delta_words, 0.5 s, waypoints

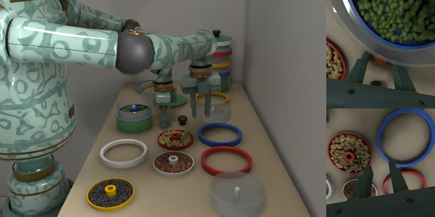R 102 403 881, 1 100 -1, 100 -1 8, 30. L -14 489 1004, 0 100 0, 0 0 100, 42. Base. Camera 1324, -1 40 92, 100 4 0

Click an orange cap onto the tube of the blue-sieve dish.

R right 0 L up 1 close 42 B500500500
